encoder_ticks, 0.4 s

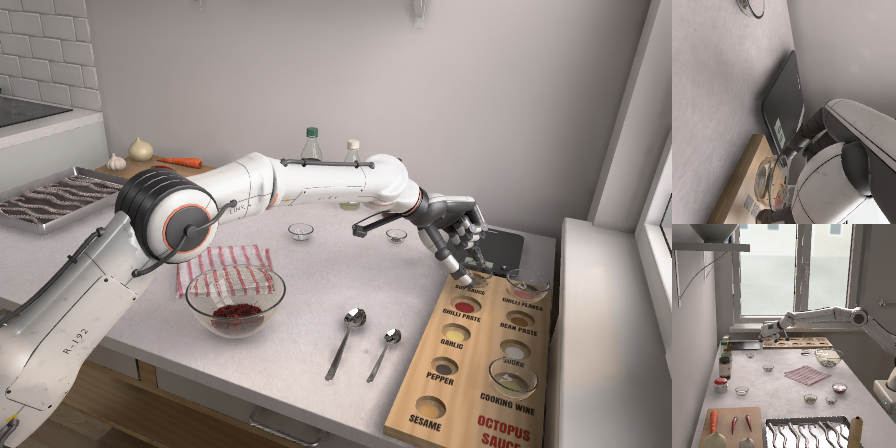R joints 18 45 58 -52 36 -15, 849 -381 47, 1 -71 -71, 100 0 1, 50, tips 22 17 177, 21 114 178, 9 63 89, -14 61 79, -31 60 72. Torso joints 285. Base. Camera -87 -526 568, 81 40 -44, 46 -88 5
2255,2556,2708,1461,2454,1875,50,22,17,177,21,114,178,9,63,89,-14,61,79,-31,60,72,285,0,0,2048

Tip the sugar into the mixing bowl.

2253,2553,2704,1464,2461,1868,52,22,16,177,21,117,178,9,61,103,-14,58,90,-30,56,80,285,0,0,2048
